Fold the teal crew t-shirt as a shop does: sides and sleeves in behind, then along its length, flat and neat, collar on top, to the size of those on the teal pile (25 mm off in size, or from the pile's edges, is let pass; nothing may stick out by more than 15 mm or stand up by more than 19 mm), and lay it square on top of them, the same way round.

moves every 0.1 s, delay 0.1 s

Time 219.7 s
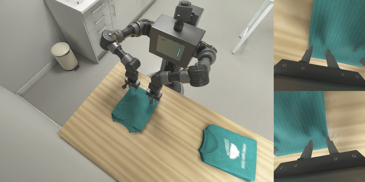C563 R490778399500600500416500554043e452688441 L529779373500600500416500554043e580674362

R501511500 L500510501
R501512500 L500512501
R501512500 L500513501
R501513501 L500513501
R501513501 L500512501
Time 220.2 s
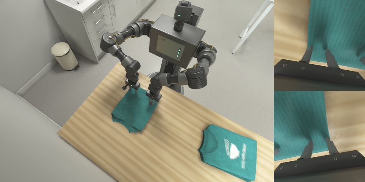C563 R490783399500600500416500554043e452691440 L529784374500600500416500554043e579677361

R501512501 L500512501
R501511500 L500511501
R501509500 L500509501
R501507500 L501507500
L501504500
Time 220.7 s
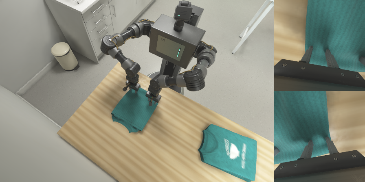C563 R491789399500600500416500554043e452696439 L529789374500600500416500554043e577682360

R500502500
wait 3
R500502500 L500502500
hold
hold
R501502501 L501502501
R502502502 L502502503
R503502505 L504502505
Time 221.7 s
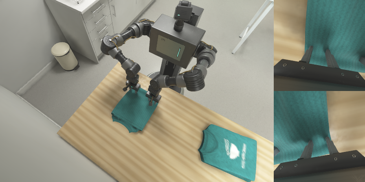C563 R491789399500600500416500554043e452696439 L529789375500600500416500554043e577682360

R505502508 L506502508
R507502512 L508502511
R509502515 L509502514
R510502517 L511502517
R512502518 L512502519
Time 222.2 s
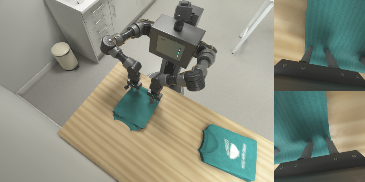C563 R494789405500600500416500554043e451696439 L533789380500600499416500554043e578681360

R512502519 L513502520
R513503520 L513502520
R512502520 L513502520
R512502520 L512502520
R512502521 L513502520
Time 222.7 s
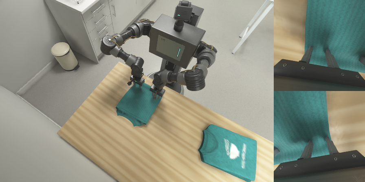C563 R500789412500600500416500554043e451696439 L538789388500600499416500554043e577681360

R513503521 L513502520
R513502520 L513502520
R513502520 L513502520
R512502520 L513502520
R512503521 L513502520
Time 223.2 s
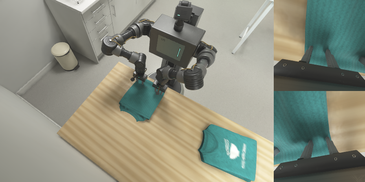C563 R505789421500600500416500554043e452696438 L544789397500600499416500554043e576681361

R512502520 L513502520
R513502521 L513502521
R512502520 L513502520
R511502519 L512502519
R510502516 L511502516
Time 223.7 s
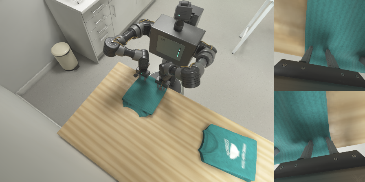C563 R512789431500600500416500554043e457696434 L550789406500600499416500554043e571680365

R509502514 L509502514
R507502511 L507502511
R504502508 L505502508
R503502505 L503502505
hold
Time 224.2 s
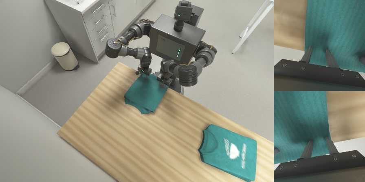C563 R514789436500600500416500554043e459696432 L553789411500600499416500554043e569680367

L501502502
R500502501
hold
Re502495500
hold
R500499501 L501499501
R500493501e500493500 L501493501e499493500
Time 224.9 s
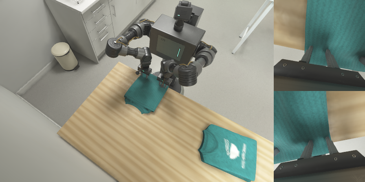C563 R515789436500600500416500554043e460694432 L553789411500600500416500554043e569680367

R500485501e500485499 L500485501e499484500
R500476500e500476500 L500476501e500476500
R500472501e500473501 L500472501e502473500
R500472500e499472502 L500472500e502472500
R500475500e500475500 L500475500e501475500
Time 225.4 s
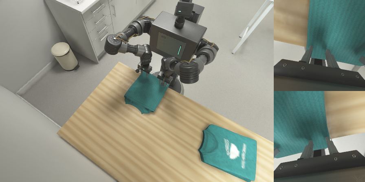C563 R515780436500600500416500554043e460683432 L553780411500600500416500554043e569669367

R500476500e500476500 L500476500e500476500
R500476500e500476500 L500476500e500476500
R500478500e500478500 L500478500e500478500
R500479500e500480500 L500479500e500479500
R500480500e500480499 L500479500e500480500
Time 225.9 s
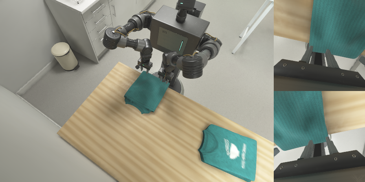C563 R515768436500600500416500554043e460672432 L553768411500600500416500554043e569658367

R500480500e500480499 L500480500e499480499
R500484500e501484497 L501484500e496484499
R500491500
L500498500
hold
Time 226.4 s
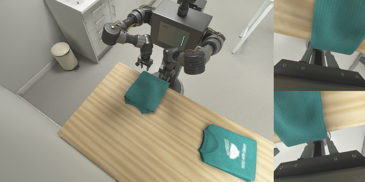C563 R515761436500600500416500554043e460665431 L553761411500600500416500554043e568652367

hold
hold
hold
B495500500
B486500500
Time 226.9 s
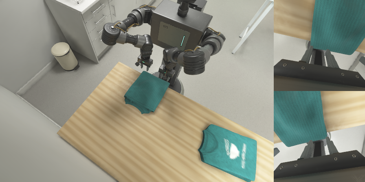C563 R515761436500600500416500554043e460666432 L553761411500600500416500554043e568652367

B474500500
B463500500
B453500499
B445500499
B439500499
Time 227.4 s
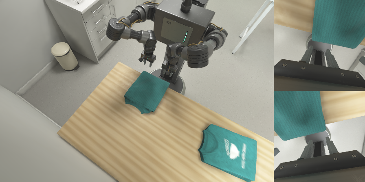C563 R524761451500600501416500554043e472666449 L563761426500600500416500554043e580652384

B434500500
B432500499
B433500499
B434500499
B439500500
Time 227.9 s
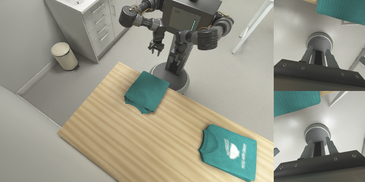C563 R541761477500600500416500555043e487666473 L580761452500600500416500554043e595652408

B447500500
B455500500
R499501498500500500500 B464500500
B475500500
B488500499
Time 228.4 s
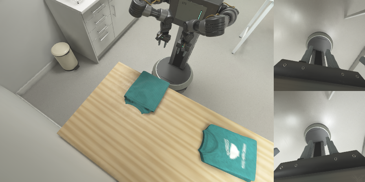C563 R557761501500600500416500555043e503666497 L595761476500600500416500554043e610652432

hold
hold
hold
hold
hold
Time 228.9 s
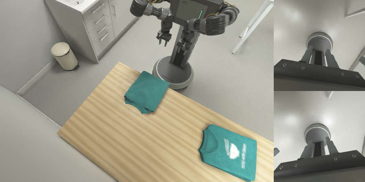C563 R557761502500600500416500555043e503666498 L595761477500600500416500555043e611652433

hold
hold
R498501497499501500503 L498501497499501500503
R498501496498503500500 L498501496498503500500
R497501494497505500500 L497501494497505500500
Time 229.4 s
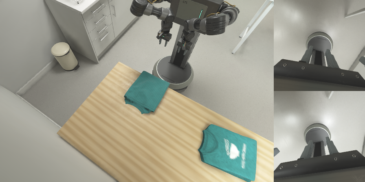C563 R557761501500600499417500555046e503666498 L595761476500600499417500555043e610652433

R495502492496506500500 L495502492496506500500
R493503489495507500500e495496504 L493503488495508500500
R491504486494509500503e498491504 L492504485494509500503
R490505483493511500500e496493504 L491505483493511501500
R490505482492513500500 L490506481491513501500
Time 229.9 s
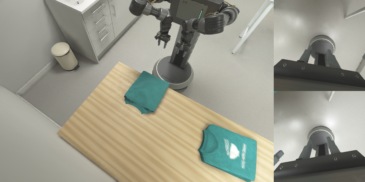C563 R554763496499600492424505565049e501664500 L592763471499600492424505565049e608652435

R489506480490515499500 L489507480490515501500
R487507479489516499505 L487507479489516500504
R486508479489516500500 L487508478489516500500
R487508478490516500500 L487508478489516501500
R488508478490516500500 L488508478490516501500e493513501
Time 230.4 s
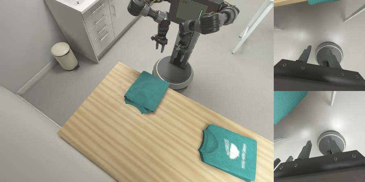C563 R548766488497597478441516579054e499668501 L587766462495597478441515579053e604655437

R488509479490515500504 L489508479490516501505e495518497
R488510480489515500500 L488509479489516500500e494519497
R487510480489516500500 L488510480489516501500e493516500
R488509480489516500500 L488510480489517501500
R488509481489516500504 L489510481489517501504
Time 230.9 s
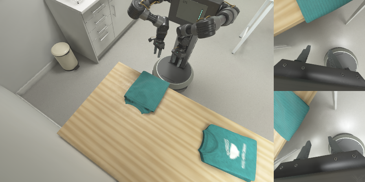C563 R542771477488592462466532588058e499675499 L581771451485591462466531589058e600663437

R489510482490516500500 L489510481489516501500
R488511482490516500500 L489511481489516501500
R488511482489516500500 L489511482490516500500
R489511483489516500504e517511487 L489511483490516500504e502519494
R489511483489516500500e523507485 L490511483489516501500e504523491
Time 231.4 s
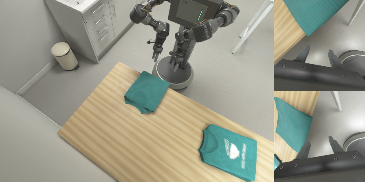C563 R536775469478585452487546588062e503680495 L576775443474584453488545588062e599669437

R489512483490516500500e528502483 L490512483489516501500
R490512484490516500500e528507485 L490512483489516501500e511525486
R490512484490516500504e525513486 L490513484490517501504e519527479
R490513485489516500500e528514487 L491514485490517501500e527532473
R490513485490516500500e530512486 L490513485490516501500e533530472
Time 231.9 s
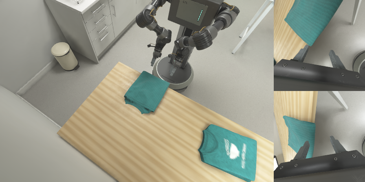C563 R531782460463575446512562578070e517685487 L570782434458575448513561578070e606684428

R491513487490515500500e527514488 L492513487491515501500e536525473
R492512488491514500504e521518492 L493512488491515501503e537517476
R492511490492512500500e515519495 L493511490492513501500e530509481
R493510492493511500500 L494509491493511501500e519501488
R494508493494509500500 L495507494494509501500e509498495
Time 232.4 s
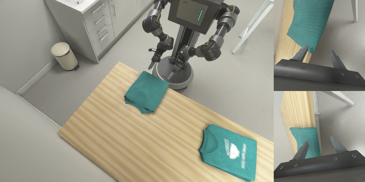C563 R527787454451568445528572564074e525691483 L567788428446567449528572564073e618692419

R496507495495507500500 L496506495496508501500e504495497
R497504496497505500500 L496504497497506501500e506500496
R498504498498504500500 L497502498498505500500e509503496
L499501500499503500500
hold
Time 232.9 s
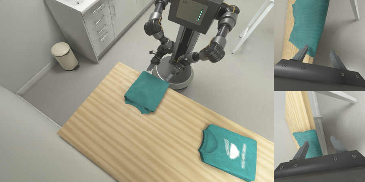C563 R525791452445564446535576554074e529697482 L565791426440563450535576554073e623693417

hold
hold
hold
R497500494499500500509 L496501494500500500510e508506497
R493501488499500501516 L492501488499500501517e512507494
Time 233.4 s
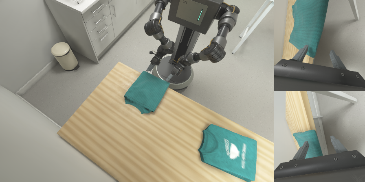C563 R525791451445564446535576554074e529697482 L565791426439562451535577554073e623693416

R488501482499500501500 L489501482e516509493
R487501479499500501514e484499506 L487500480499500501503e514509493
R486501478e479505508 L486501479499500501500e515509495
R487501479498500501500e478508510 L486501479498500501500e511511495
R487499481497499501500e481508509 L487499480498500502500e512511497
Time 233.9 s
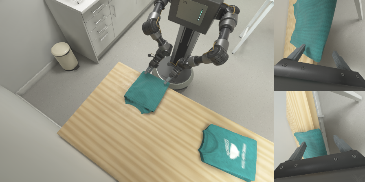C563 R519791442443562446534578553092e522698485 L559791417439561450534578553092e630698414

R489498484497499501500e483508509 L490498484498500502500e512511497
R492496488498500501500e487506507 L493496488498500502500e511509497
R495495492498500501496e492505505 L495494492497500501496e507506499
R498494497 L498493497e507503498
R500492500 L500492500e509502497
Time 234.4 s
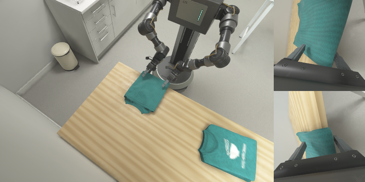C563 R515790436442559443532580550092e516701488 L555790410438558447532581550091e635701412

R501491502 L501492502500500501496e510502497
R502493503500500500496 L502493503e510502497
R502494503 L502493503500500500496e511503497
R502494503500500501496 L501494503e509504498
R501494502 L501495502500500500496e507502498
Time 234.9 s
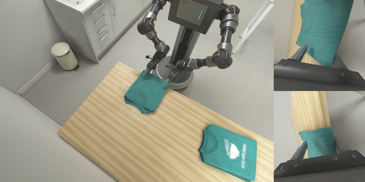C563 R515787437443558443532581550084e516699488 L555787411437557447532581550080e639702411

R501496501500500500496 L501496501
R500497501 L500497501500500500496
R500497500500500500496 L500497500
L500499500500500500496
R500500500500500500496
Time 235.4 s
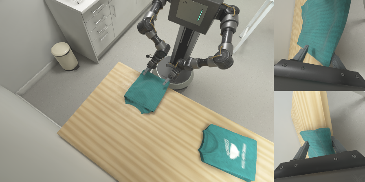C563 R516785437442558443532581550072e516698488 L555785412437557447532581550068e641703411

L500500500500500500496
R500500501500500500496
L500500501500500500496
R500499500500500500496
L500500500500500500496
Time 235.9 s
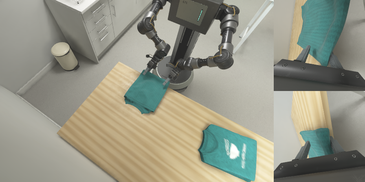C563 R516785438442558443532581550064e516698488 L555785411437557447532581550060e641703411

R500500500500500500496
L500499500500500500496
R500500500500500500496
L500499500500500500496
R500499500500500500496 L500500500
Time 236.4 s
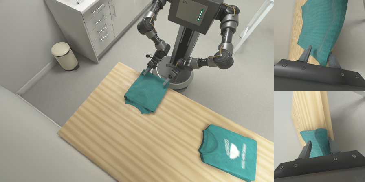C563 R516785437442558443532581550052e516698488 L555785412437557447532581550052e641703411

hold
hold
hold
hold
R501502502500500500495 L501501502500500500495
R502503503 L502503503
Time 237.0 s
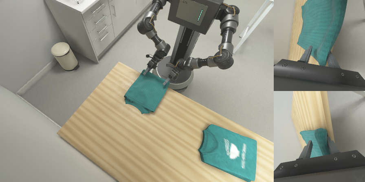C563 R516785438442558443532581550043e516698488 L556785412437557447532581550048e641703411

R502504503500500500495 L502504504
R502503502 L502504503
R502504503500500500495 L501504503500500500495
R502504503 L501504503
R502504503500500500495 L501504503500500500495
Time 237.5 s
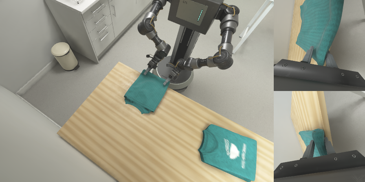C563 R516787439442558443532581550033e516700488 L556787413437557447532581550038e640704411

R501504503 L502503502
R501504503500500500495 L502503502500500500495
R501503502 L502503502
R501502501500500500495 L501502502500500500495
hold
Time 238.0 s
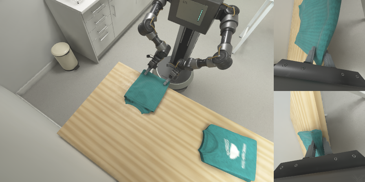C563 R517788440443558443532581550019e517702488 L557788414437557447532581550023e640704411

R500500500500500500495 L500500500500500500495
hold
R500500500500500500496 L500500500500500500495
hold
R500500501500500500497 L500500500500500500496
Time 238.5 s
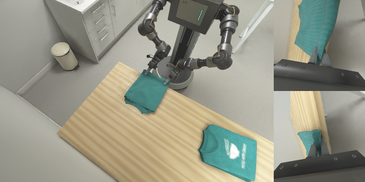C563 R517789440443558443532581550012e517702488 L557788414437557447532581550014e640705411

hold
R500500500500500500497 L500500500500500500497
R500500500
L500499501500500500497
hold
